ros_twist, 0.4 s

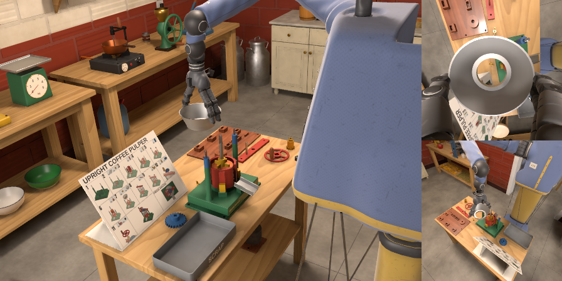R 706 -240 342, 1 0 -100, -95 31 -2, 152, tips 0 -96 175, 15 92 177, -15 91 177. Base. Camera -177 1094 1057, 47 -75 -47, -86 -50 -6

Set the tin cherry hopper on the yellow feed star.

twist: {linear: {x: -0.191, y: 0.072, z: 0.002}, angular: {x: -0.01, y: 0.00, z: 0.00}}
gripper: {position: 0.149}
thumb: {thumb_x: 0.000, thumb_y: 0.000, thumb_z: 0.000}
index: {index_x: 0.000, index_y: 0.000, index_z: 0.000}
middle: {middle_x: 0.000, middle_y: 0.000, middle_z: 0.000}
cmd_vel: {linear: {x: 0.000, y: 0.000}, angular: {z: 0.000}}
